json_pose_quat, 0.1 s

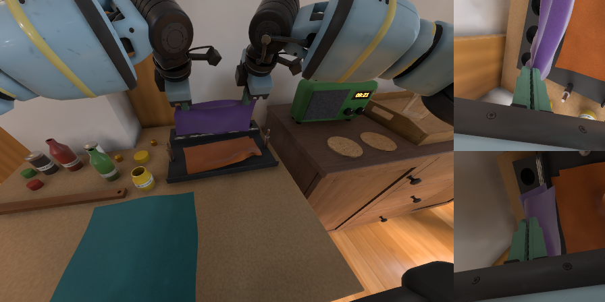R 666 -159 173, 50 0 -87, -87 0 -50, 2. L 667 20 173, 50 0 -87, -87 1 -50, 2. Base. Head -11 43. Camera 251 -17 367, 72 -15 -68, -20 -98 0
{"right": {"position": [0.666, -0.159, 0.173], "rotation": [0.184, -0.685, 0.681, -0.182], "gripper": 0.002}, "left": {"position": [0.667, 0.020, 0.173], "rotation": [0.185, -0.682, 0.684, -0.181], "gripper": 0.002}, "base": [0.000, 0.000, 0.000], "head": [-0.200, 0.747]}

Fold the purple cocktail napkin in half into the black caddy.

{"right": {"position": [0.690, -0.159, 0.173], "rotation": [0.200, -0.681, 0.676, -0.200], "gripper": 0.006}, "left": {"position": [0.691, 0.019, 0.173], "rotation": [0.201, -0.677, 0.680, -0.198], "gripper": 0.000}}
